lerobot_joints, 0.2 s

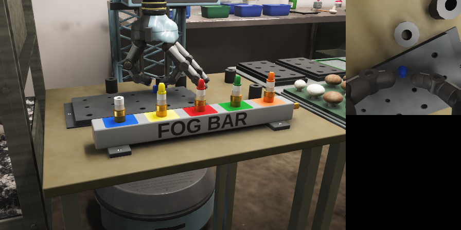R joints 26 41 15 121 -28 21 -51, 593 -120 38, 1 0 -100, 45 89 1, 20, tips 0 -23 158, 30 125 157, 0 21 160, -30 125 157. Torso joints 602. Camera 1384 -299 293, -89 25 -39, 27 96 0
{"j1.pos": 25.6, "j2.pos": 41.1, "j3.pos": 15.1, "j4.pos": 121.0, "j5.pos": -27.8, "j6.pos": 20.9, "j7.pos": -51.3, "grip.pos": 13, "thumb_x.pos": 0.0, "thumb_y.pos": -23.2, "thumb_z.pos": 158.0, "index_x.pos": 30.3, "index_y.pos": 124.6, "index_z.pos": 157.0, "middle_x.pos": 0.0, "middle_y.pos": 20.5, "middle_z.pos": 160.2, "ring_x.pos": -30.3, "ring_y.pos": 124.7, "ring_z.pos": 157.0, "t1.pos": 602.0}

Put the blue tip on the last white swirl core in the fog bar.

{"j1.pos": 24.7, "j2.pos": 42.4, "j3.pos": 14.0, "j4.pos": 120.8, "j5.pos": -28.5, "j6.pos": 19.5, "j7.pos": -50.7, "grip.pos": 13, "thumb_x.pos": 0.0, "thumb_y.pos": -22.2, "thumb_z.pos": 158.0, "index_x.pos": 30.3, "index_y.pos": 125.0, "index_z.pos": 157.2, "middle_x.pos": 0.0, "middle_y.pos": 20.1, "middle_z.pos": 160.1, "ring_x.pos": -30.3, "ring_y.pos": 125.1, "ring_z.pos": 157.2, "t1.pos": 602.0}
